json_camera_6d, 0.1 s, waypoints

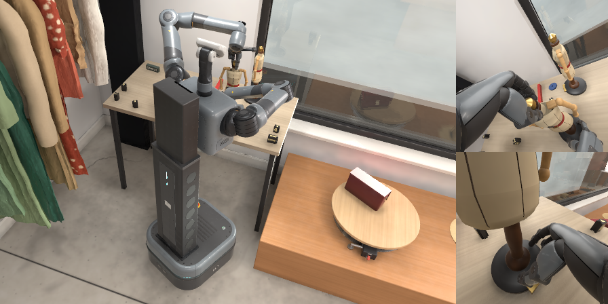R 31 -222 2297, -32 26 91, 92 -15 36, 42, tips 18 5 123, 27 82 124, 6 44 74, -13 41 66. L 40 -463 2111, -8 71 70, 6 71 -70, 21, tips 21 -25 123, 25 -62 124, 6 -63 124, -14 -43 57. Base. Camera 1428, 8 -73 -68
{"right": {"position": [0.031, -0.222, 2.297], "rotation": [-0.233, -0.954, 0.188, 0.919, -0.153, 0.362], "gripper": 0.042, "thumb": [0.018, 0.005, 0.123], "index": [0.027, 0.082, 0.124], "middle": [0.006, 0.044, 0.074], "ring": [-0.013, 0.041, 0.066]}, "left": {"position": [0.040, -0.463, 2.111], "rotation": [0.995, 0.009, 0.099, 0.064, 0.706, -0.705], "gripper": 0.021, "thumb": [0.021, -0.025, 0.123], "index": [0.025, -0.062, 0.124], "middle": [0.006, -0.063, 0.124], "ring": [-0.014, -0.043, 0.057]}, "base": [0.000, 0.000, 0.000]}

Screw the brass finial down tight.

{"right": {"position": [0.032, -0.216, 2.302], "rotation": [-0.229, -0.952, 0.202, 0.921, -0.145, 0.361], "gripper": 0.042, "thumb": [0.017, 0.007, 0.124], "index": [0.027, 0.085, 0.125], "middle": [0.006, 0.044, 0.073], "ring": [-0.013, 0.041, 0.064]}, "left": {"position": [0.039, -0.464, 2.111], "rotation": [0.995, 0.012, 0.098, 0.060, 0.708, -0.704], "gripper": 0.008, "thumb": [0.020, -0.028, 0.122], "index": [0.025, -0.061, 0.123], "middle": [0.006, -0.061, 0.124], "ring": [-0.013, -0.042, 0.057]}, "base": [0.000, 0.000, 0.000]}
